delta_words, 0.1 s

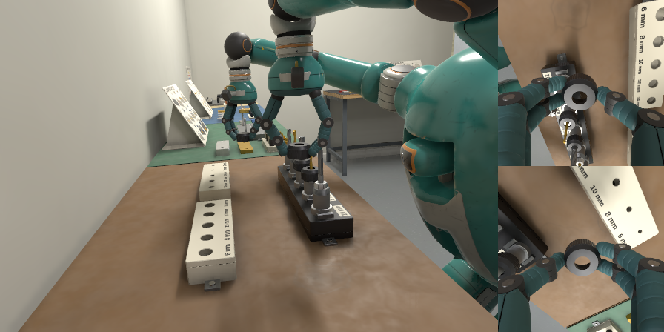R -27 176 955, -1 100 1, -88 -1 47, 34, tips 0 -25 145, 12 25 146, -12 25 147. L 74 134 574, 0 100 0, -99 0 14, 33, tips 0 25 145, 12 -24 146, -12 -26 147. Base. Camera 1175, -2 27 96, 100 7 0

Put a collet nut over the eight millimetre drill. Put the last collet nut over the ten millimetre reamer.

R right 34 up 18 near 31 ccw 22 tipright 1 close 14t500515495i500489497m500487497 L right 16 up 14 away 11 ccw 22 close 15t500486496i500510497m500512497
